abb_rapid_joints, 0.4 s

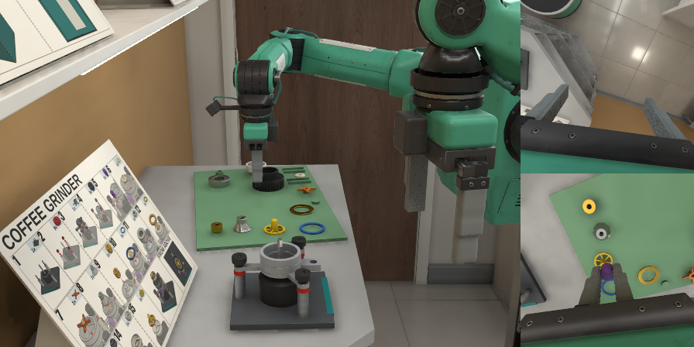R joints 99 37 -93 111 -82 91 83, 526 -130 1015, 0 -2 -100, -17 -99 1, 18. L joints 166 80 -137 100 -75 116 -162, 430 559 1201, 0 0 -100, 0 100 0, 110. Torso joints 609. Camera 674 1087 1457, -12 -93 -34, -99 13 -3
T_ROB_R: MoveAbsJ [99.4,37.3,-92.7,110.6,-82.5,90.8,82.7], vmax, fine, tool0;
T_ROB_R: g_MoveTo 18.2;
T_ROB_L: MoveAbsJ [165.7,79.9,-137.2,99.6,-74.6,115.5,-162.0], vmax, fine, tool0;
T_ROB_L: g_MoveTo 110.0;
Set_torso [608.6];

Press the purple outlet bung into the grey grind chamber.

T_ROB_R: MoveAbsJ [100.2,21.3,-91.6,105.7,-80.5,89.5,88.7], vmax, fine, tool0;
T_ROB_R: g_MoveTo 9.4;
T_ROB_L: MoveAbsJ [165.8,79.8,-137.1,99.6,-74.5,115.6,-162.0], vmax, fine, tool0;
